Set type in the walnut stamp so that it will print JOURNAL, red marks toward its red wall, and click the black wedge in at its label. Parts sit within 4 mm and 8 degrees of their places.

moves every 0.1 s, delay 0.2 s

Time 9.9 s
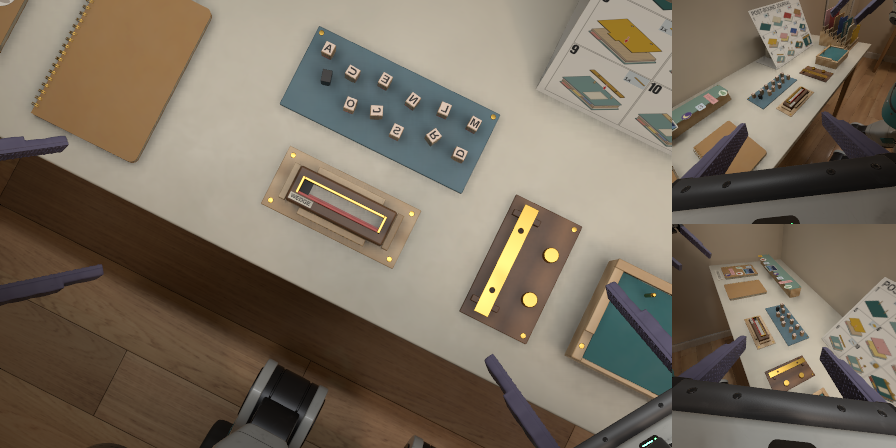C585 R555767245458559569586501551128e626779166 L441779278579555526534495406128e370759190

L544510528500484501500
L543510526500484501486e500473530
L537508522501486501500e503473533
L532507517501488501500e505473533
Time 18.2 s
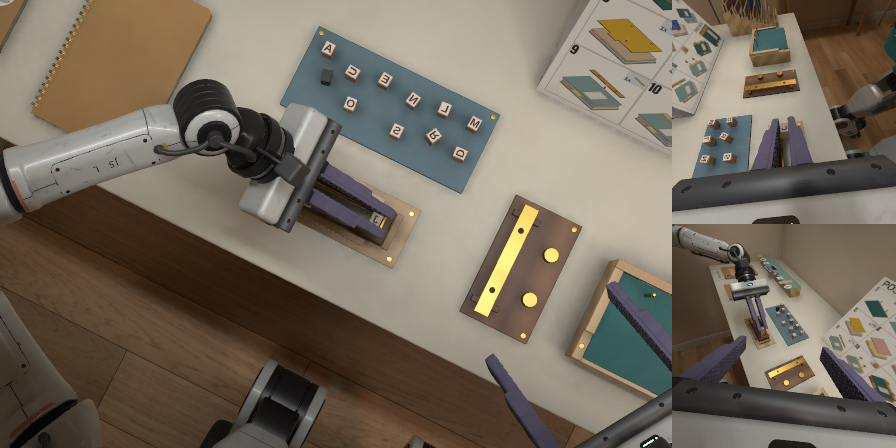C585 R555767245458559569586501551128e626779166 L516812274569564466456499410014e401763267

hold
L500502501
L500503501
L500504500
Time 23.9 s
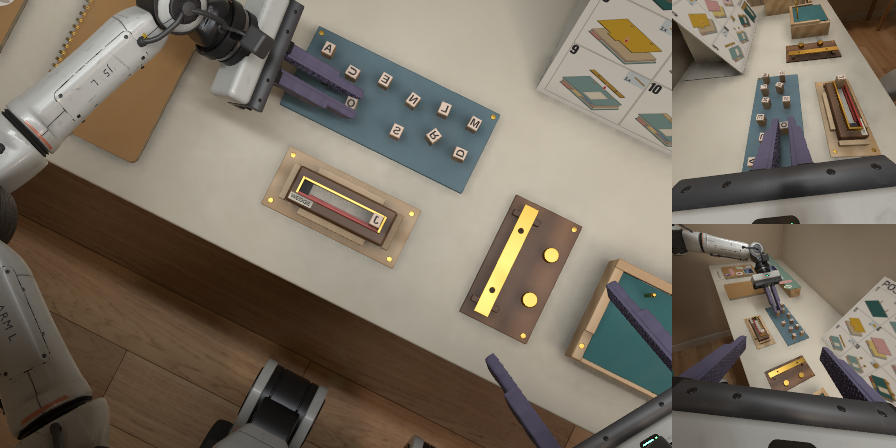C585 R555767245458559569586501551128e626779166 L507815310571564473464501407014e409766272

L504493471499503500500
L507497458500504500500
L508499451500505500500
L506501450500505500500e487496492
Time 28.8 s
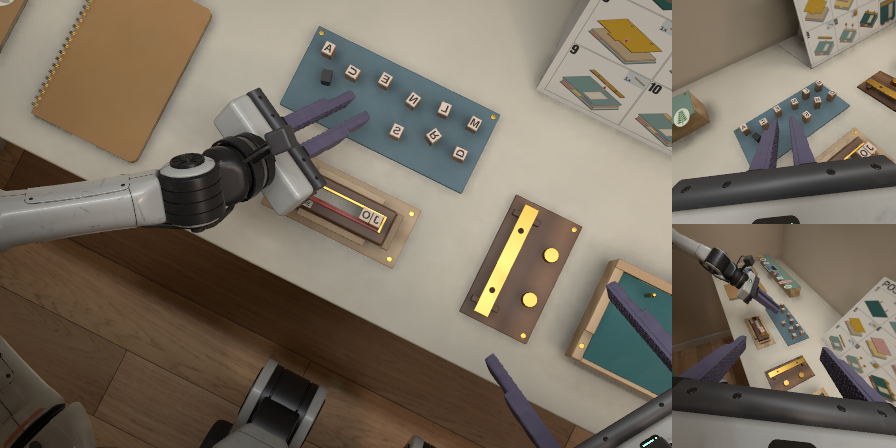C585 R555767245458559569586501551128e626779166 L507814310559565548563500422018e395762263

L498504519501481500500
L498503517500483500500
L500501510500490500500
L500500504500496500500
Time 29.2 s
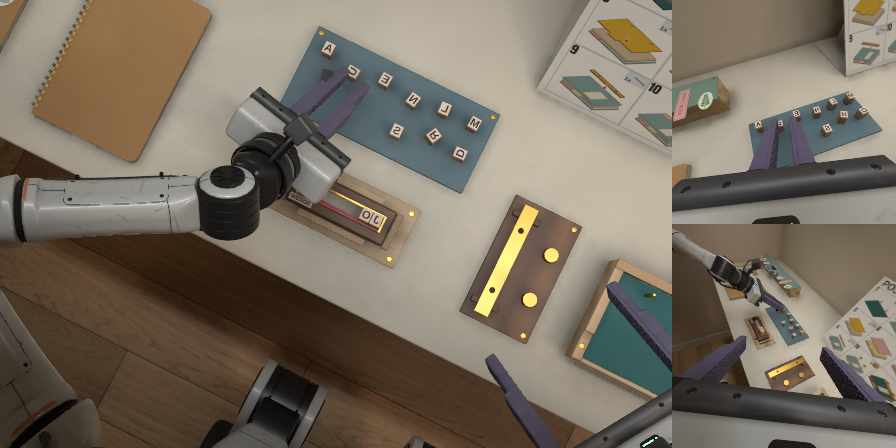C585 R555767245458559569586501551128e626779166 L507815318543564563582500443018e404765269

hold
hold
L501504500
L501507501
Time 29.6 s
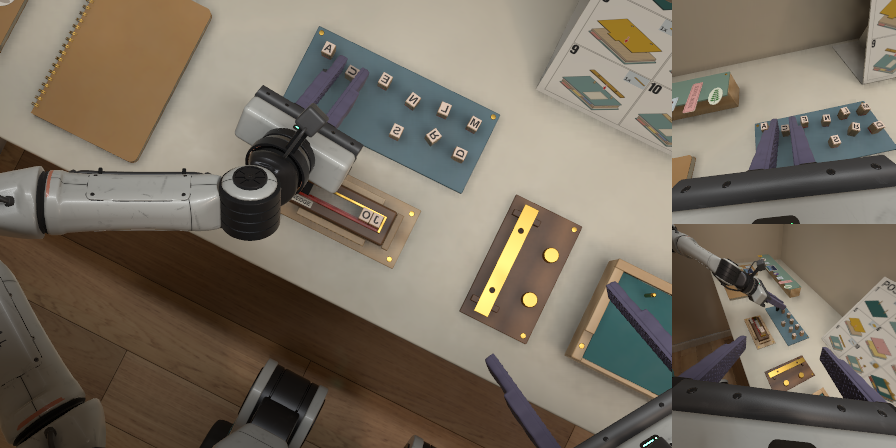C585 R555767245458559569586501551128e626779166 L507815320539564566586500449018e405766270

L502510502e501501501
L502511503e503499502
L502508502e501502501
L501504502e500504500
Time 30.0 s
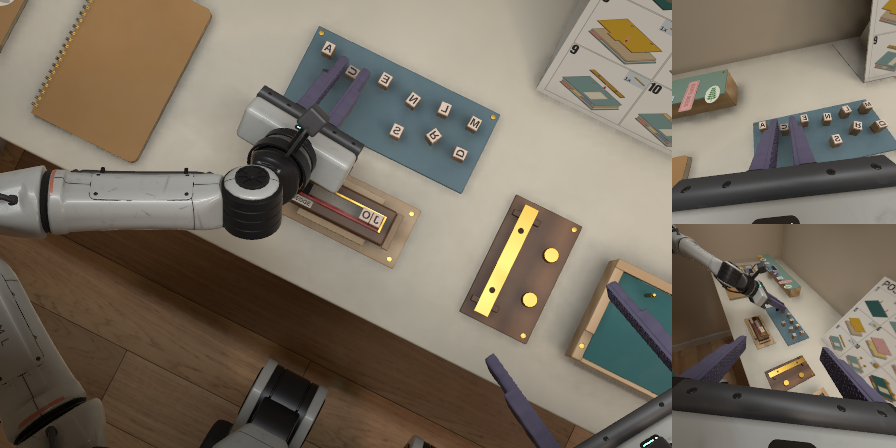C585 R555767245458559569586501551128e626779166 L507819321539564566586500449018e406766271

L500502501e500501500
hold
hold
L500500500500500500493
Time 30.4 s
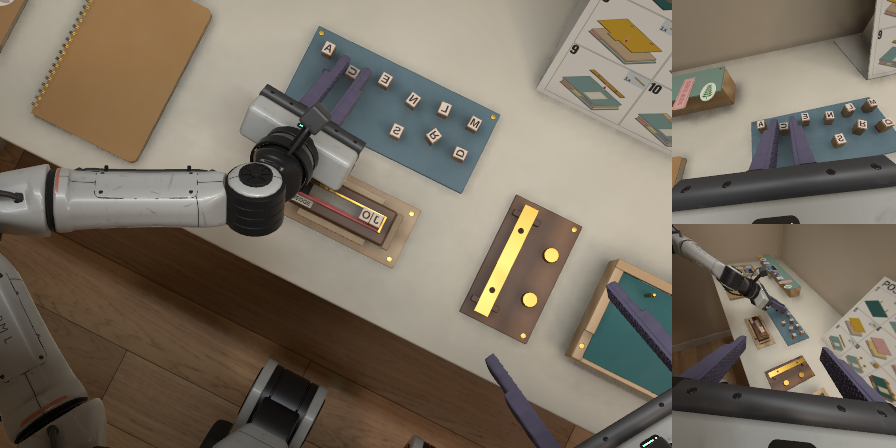C585 R555767245458559569586501551128e626779166 L507820322539564566586500448018e407767271

hold
hold
hold
hold
hold
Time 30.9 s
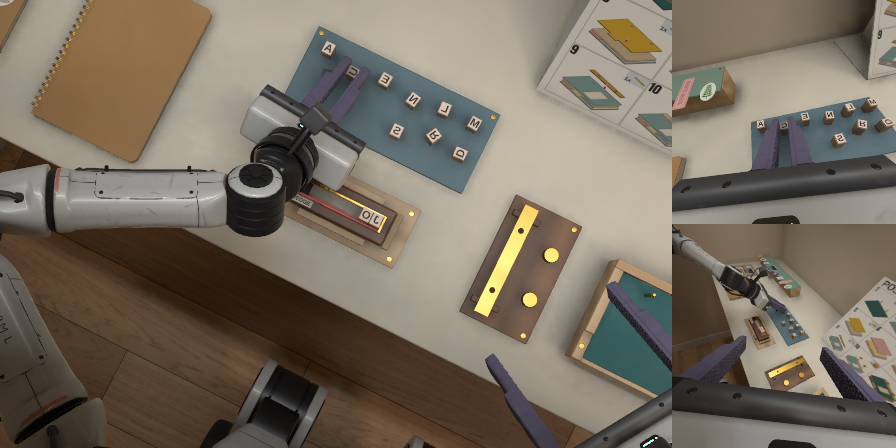C585 R555767245458559569586501551128e626779166 L508820322539564566586500448014e407767271

L500487498500502500497
L500475496500504500497
L500477492500508500497
L500486488500511500497
L500493485500515500500
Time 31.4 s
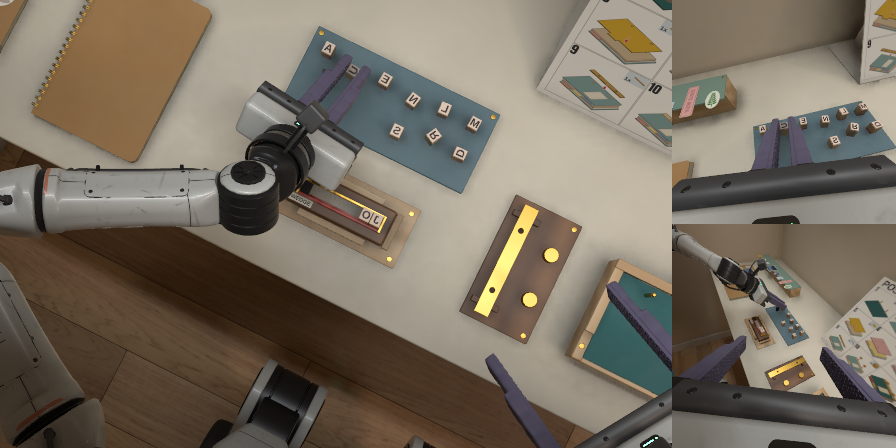C585 R555767245458559569586501551128e626779166 L508813320544564563582500443014e404764269

L500496483500517500500
L500499482500518500500
L500500481500518500497
L500501482500518500497
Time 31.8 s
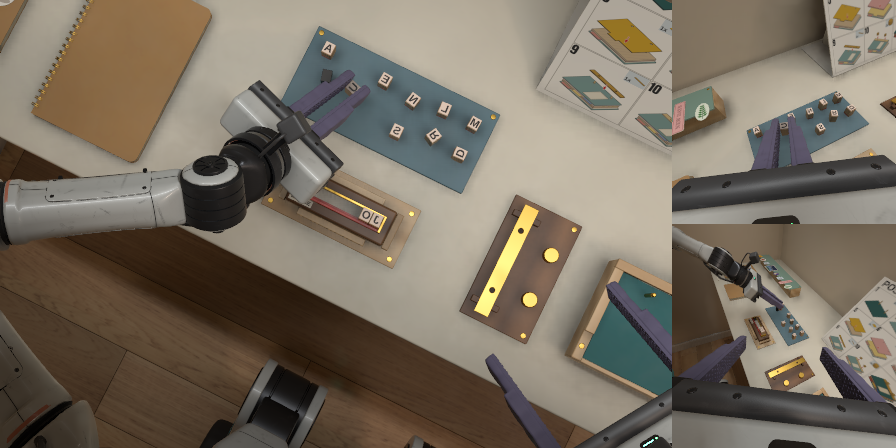C585 R555767245458559569586501551128e626779166 L508811312557564551566501425014e395762263

L500501482499518500497
L500500482500518500497
L500500482500518500497
L500501482500518500497
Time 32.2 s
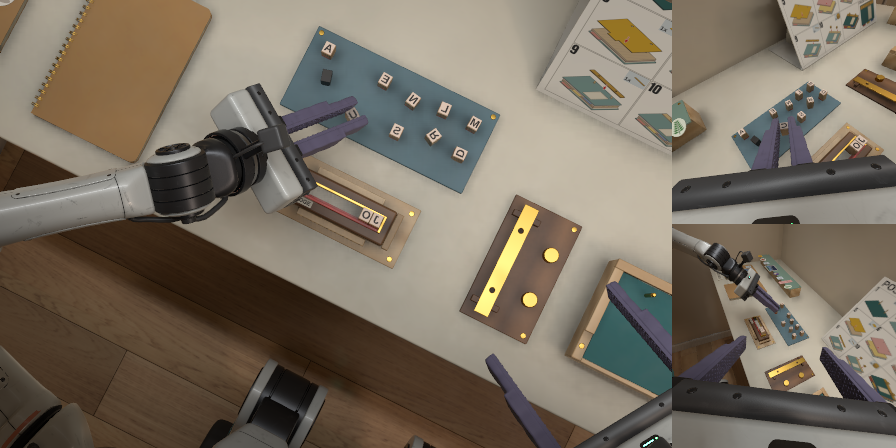C585 R555767245458559569586501551128e626779166 L508811305568564536546500411014e391761259

L500501482500518500497
L500501482500518500497
L500501481500518500497
L501501481500518500497
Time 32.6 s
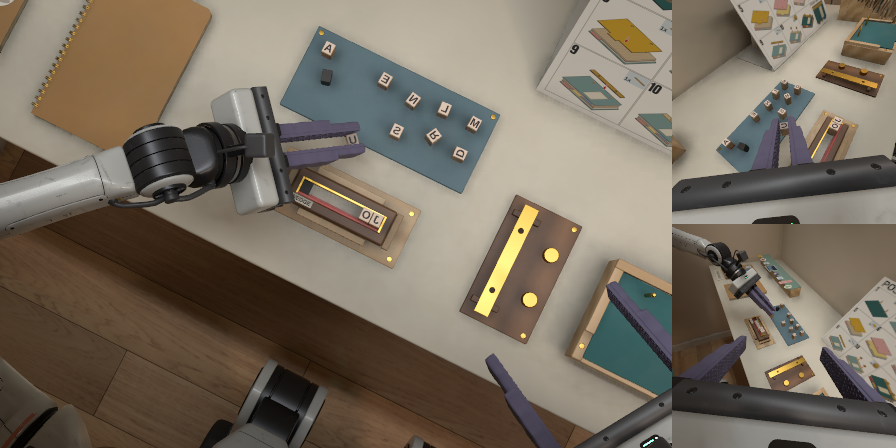C585 R555767245458559569586501551128e626779166 L508811297575564514518500402014e389761256

L501500481500518500497
L500501481500519500500
L500500482500519500497e507500508
L500501482500518500497e509498509
